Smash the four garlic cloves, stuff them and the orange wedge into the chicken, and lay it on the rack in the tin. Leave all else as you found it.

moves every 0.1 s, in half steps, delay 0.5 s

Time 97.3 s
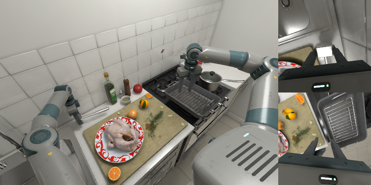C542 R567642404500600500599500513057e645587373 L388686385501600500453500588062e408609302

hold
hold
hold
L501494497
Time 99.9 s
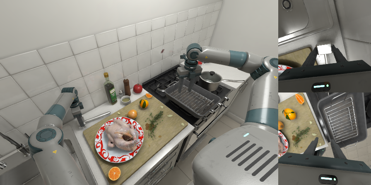C542 R567642404501600499599500513057e645587373 L388687385493600496453500588062e410608304

L520378503503498494500
L543382508503496494500
L565394514503494494500
L590416521503494496500e545454523
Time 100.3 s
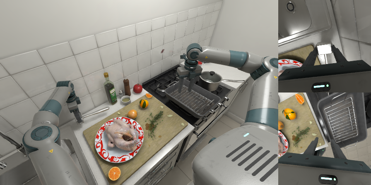C542 R567642404500600499599500513057e645587373 L389672385496600498453500588062e410601303

R501498497 L606436526501492497500
L614452528500492500500
L617458529502492499500
L619460530502492499500
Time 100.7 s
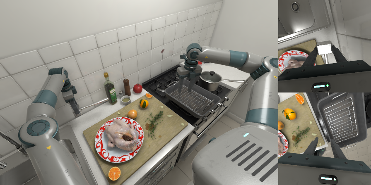C542 R567642404501600499599500513057e645587373 L395651387499600500451500587062e415592304

L618460528501490497500
L617462529499490498500
L614464528500490500500
L604466527502492499500
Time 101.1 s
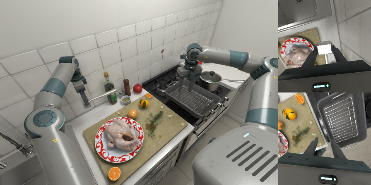C542 R567642404500600499599500513057e645587373 L415642393499600500447500585062e423585308

L590468521502494499500
L572474515
L556480510502496499500
L535488506
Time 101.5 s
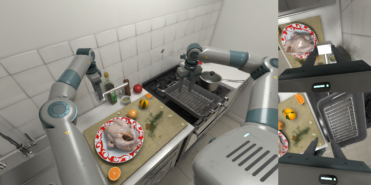C542 R567642404501600499599500513057e645587373 L436635399500600500442500581062e434581314

hold
hold
hold
hold
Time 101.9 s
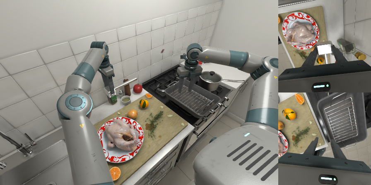C542 R567642404500600499599500513057e645587373 L451631403500600500439500579062e444579318

hold
hold
L501496493
hold
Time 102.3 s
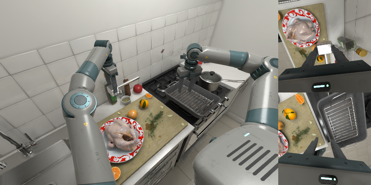C542 R567642404500600499599500513057e645587373 L452630404500600500439500579062e445579319

hold
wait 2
L501584497e476534506
L502674499e450572509
L500744500499500498500e444610515
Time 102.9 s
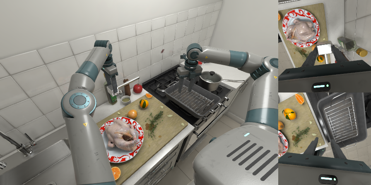C542 R567642404500600499599500513057e645587373 L453630403500600500439500579062e445579319

L500796500e454650524
L501832497e473682529
L503660494e491588517
L504404491
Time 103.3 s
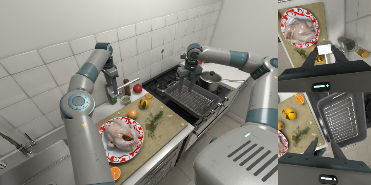C542 R567642404500600500599500513057e645587373 L453643403499600500439499579062e441583319

L500272496
L499254494
L487342477499502498500
L465420467499504498500
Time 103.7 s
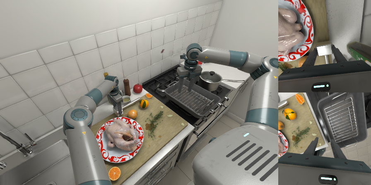C542 R567642404500600500599500513057e645587373 L453690404501600499439502579062e434606322

L441468451499506498500
L423482440500506500500
L414482427500508500500
L409478418502510499500e422482434
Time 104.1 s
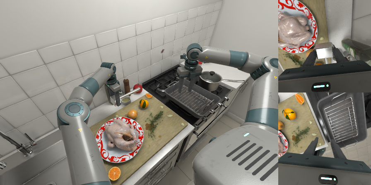C542 R567642404500600500599500513057e645587373 L453654403500600500439500579062e436588318

L405478416502510499500e422486426
L402480415499510498500e429490425
L402482417499510498500
L402484419499508498500
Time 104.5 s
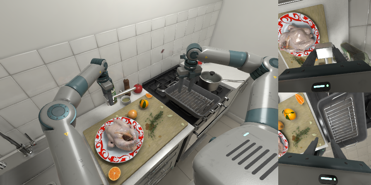C542 R567642404501600499599500513057e645587373 L440650394500600500442500582062e424584309

L412484423500508500500
L423484431500508500500
L437486444500506500500
L450488455500504500500
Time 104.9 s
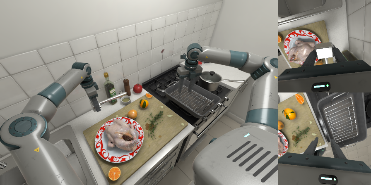C542 R567642404500600499599500513057e645587373 L422647379500600500448500585062e410581294

L467492470
L484494484500502500500
hold
hold
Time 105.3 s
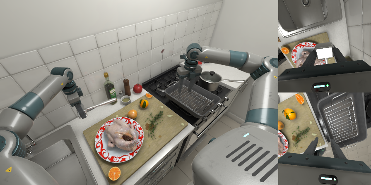C542 R567642404500600499599500513057e645587373 L408645367500600500452500588062e401582281

hold
hold
hold
hold
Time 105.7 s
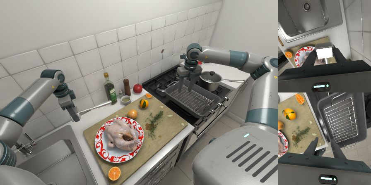C542 R567642404500600499599500513057e645587373 L403644364500600500453500588062e398582278

L502498499
hold
hold
L501496497
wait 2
R496504493500508500497 L490516510500500500500
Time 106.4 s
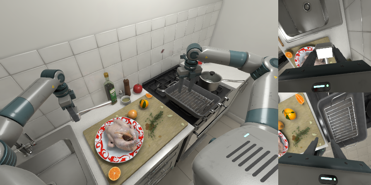C542 R567642404500600500599500513057e645587373 L403644364500600500453500588062e398582278

R491510491500518500495 L478536526
R485518490500528500500 L465560544e518538557
R483524489500534500496 L455572555499500503500
R482526487500538500500 L449582560
R482528485500540500496 L448588563
R480528484501542502500 L449596560502500503500
